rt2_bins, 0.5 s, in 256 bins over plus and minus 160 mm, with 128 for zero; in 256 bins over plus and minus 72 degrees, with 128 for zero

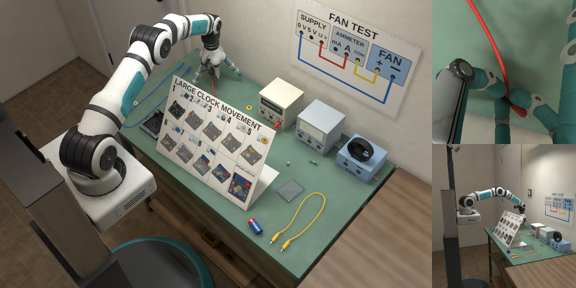R 728 253 846, 1 0 -100, 46 89 1, 7, tips 0 -9 131, 101 -33 139, 10 9 132, -9 9 132, -99 -32 141. Base. Camera -138 -749 2051, 40 48 -78, 71 -70 -6

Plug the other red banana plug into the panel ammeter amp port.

0 123 118 152 129 128 123 255 128 128 128 128 128 128 128 128 128 128 128 128 128 128 128 128 128 128
